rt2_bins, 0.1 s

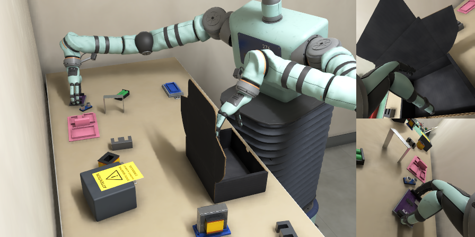R 611 -471 819, 0 0 -100, 61 79 0, 64, tips 13 1 105, 17 77 106, 3 78 105. L 480 183 930, 0 0 -100, -100 0 0, 81, tips 13 10 103, 18 -89 104, 3 -89 105. Base. Camera 1193 813 1542, -55 -65 -52, -76 65 -1

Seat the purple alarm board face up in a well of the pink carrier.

0 128 129 132 126 127 128 100 128 128 128 128 128 128 128 128 128 128 128 128 128 128 128 0 128 128 128 128 128 128 128 128 128 128 128 128
